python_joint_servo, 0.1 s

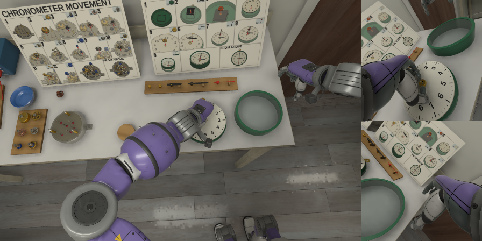R joints 125 56 -104 109 61 -57 56, 561 -199 103, 0 0 -100, 99 13 0, 56, tips 15 -2 125, 15 95 125, 6 44 74, -10 40 66. L joints 127 42 -122 103 74 -29 27, 543 94 30, 0 0 -100, -72 69 0, 15, tips 17 -26 107, 17 -68 108, 6 -43 74, -10 -40 66. Torso joints 419. Base. Camera 300 179 777, 33 0 -94, -24 -97 -8
right.servo_j([2.181, 0.981, -1.823, 1.909, 1.070, -0.995, 0.981])
right.gripper.move(0.056)
right.move_thumb(0.015, -0.002, 0.125)
right.move_index(0.015, 0.095, 0.125)
right.move_middle(0.006, 0.044, 0.074)
right.move_ring(-0.010, 0.040, 0.066)
left.servo_j([2.217, 0.730, -2.125, 1.790, 1.293, -0.506, 0.478])
left.gripper.move(0.015)
left.move_thumb(0.017, -0.026, 0.107)
left.move_index(0.017, -0.068, 0.108)
left.move_middle(0.006, -0.043, 0.074)
left.move_ring(-0.010, -0.040, 0.066)
torso.move(0.419)
base.move(0.000, 0.000, 0.000)

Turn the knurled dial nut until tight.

right.move_index(0.015, 0.096, 0.125)
left.servo_j([2.155, 0.733, -2.036, 1.889, 0.915, -0.750, 1.067])
left.move_index(0.018, -0.069, 0.108)
left.move_ring(-0.010, -0.041, 0.065)
